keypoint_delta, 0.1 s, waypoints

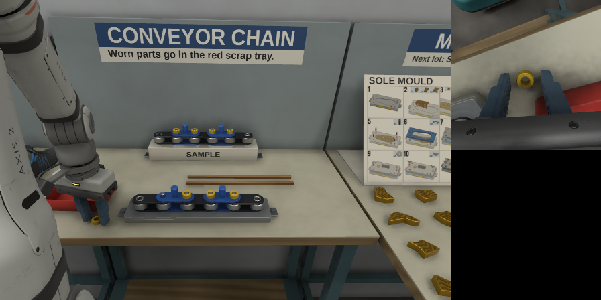R -278 441 460, 0 100 0, -97 0 24, 35. Camera 457, 1 50 87, 100 -2 0

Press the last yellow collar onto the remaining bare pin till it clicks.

R500502500466501508534501492
